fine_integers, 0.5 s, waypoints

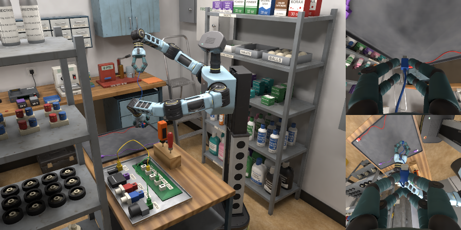R 510 -82 448, 1 42 -91, -100 1 0, 10, tips 19 -11 129, 19 15 130, -19 3 132, -19 -6 132. L 513 -32 103, -17 -56 -81, 98 -21 -6, 16, tips 18 17 130, 19 -15 129, -19 -14 129, -19 15 129. Base. Camera 444 1620 884, -7 -91 -40, -100 9 -2
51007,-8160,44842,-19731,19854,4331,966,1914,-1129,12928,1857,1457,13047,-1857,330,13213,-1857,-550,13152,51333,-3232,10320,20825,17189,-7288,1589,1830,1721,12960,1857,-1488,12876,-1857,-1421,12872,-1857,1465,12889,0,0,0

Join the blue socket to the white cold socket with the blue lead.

50993,-8143,44859,-19731,19855,4330,0,1892,1953,10901,1857,-3011,9364,-1857,-4217,8538,-1857,3969,8695,51239,-3552,10253,20812,17169,-7259,2267,1828,1653,13139,1857,-1741,13125,-1857,-1580,13129,-1857,1621,13139,-4,14,-1
